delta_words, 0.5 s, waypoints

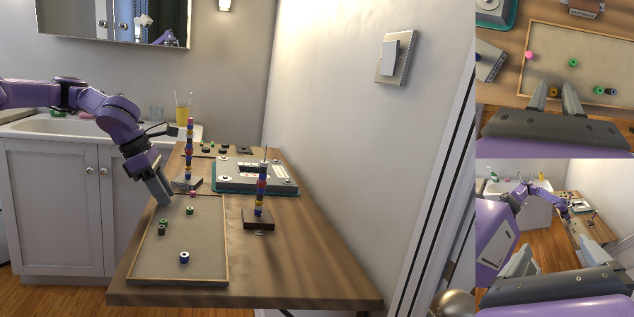R -408 -61 212, 23 50 83, 96 -25 -11, 94. L -142 321 654, 50 87 2, 4 0 -100, 31. Camera 1216, 3 31 95, 100 -9 0

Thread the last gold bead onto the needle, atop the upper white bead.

R right 0 L left 1 down 7 tipaway 0 close 19
